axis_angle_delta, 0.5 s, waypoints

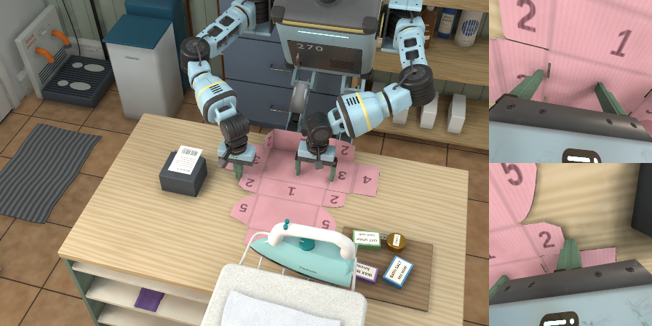R 611 -177 18, 0 2 -100, 0 -100 -2, 0. L 548 61 15, 0 0 -100, 1 -100 0, 100. Base. Camera 1757 226 1363, -65 -22 -73, -28 96 -4

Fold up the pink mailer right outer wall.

right position: 0.0 1.3 1.8; rotation: 1.00 0.01 0.00 19.7
left position: 0.0 0.0 -1.2; rotation: -0.64 0.57 -0.51 0.4
base: 0.0 0.0 0.0
